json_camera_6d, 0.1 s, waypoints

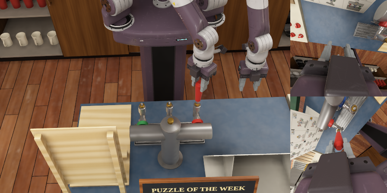R 201 -43 1268, 4 64 77, -69 -54 48, 30. L 399 -39 1326, 5 64 77, -100 2 5, 44. Base. Camera 1326, -5 -64 -76
{"right": {"position": [0.201, -0.043, 1.268], "rotation": [-0.726, 0.545, -0.420, -0.687, -0.542, 0.483], "gripper": 0.030}, "left": {"position": [0.399, -0.039, 1.326], "rotation": [-0.011, 0.770, -0.638, -0.999, 0.024, 0.046], "gripper": 0.044}, "base": [0.000, 0.000, 0.000]}

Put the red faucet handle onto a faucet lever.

{"right": {"position": [0.201, -0.043, 1.268], "rotation": [-0.884, 0.378, -0.276, -0.466, -0.664, 0.584], "gripper": 0.000}, "left": {"position": [0.398, -0.039, 1.326], "rotation": [-0.014, 0.767, -0.642, -0.998, 0.026, 0.053], "gripper": 0.044}, "base": [0.000, 0.000, 0.001]}
